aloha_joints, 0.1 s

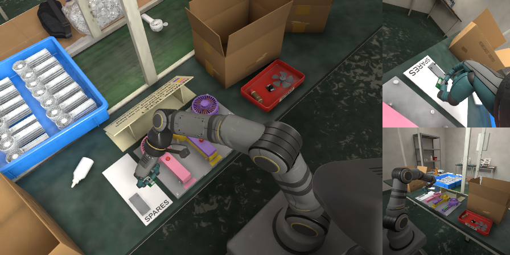R joints -23 19 -7 97 49 61 -98, 439 241 54, 0 7 -100, -1 100 7, 3, tips 15 27 90, 17 48 92, 6 37 53. Torso joints 335. Base. Camera -3 350 922, 47 -31 -83, -66 -74 -10
[-0.404, 0.334, -0.122, 1.698, 0.856, 1.062, -1.708, 0.04, 0.015, 0.027, 0.090, 0.017, 0.048, 0.092, 0.006, 0.037, 0.053, 0.335, 0.000, 0.000, 0.000]

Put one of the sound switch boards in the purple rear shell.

[-0.319, 0.282, -0.165, 1.701, 0.829, 1.174, -1.750, 0.00, 0.016, 0.036, 0.086, 0.016, 0.039, 0.087, 0.006, 0.037, 0.053, 0.334, 0.000, 0.000, 0.000]
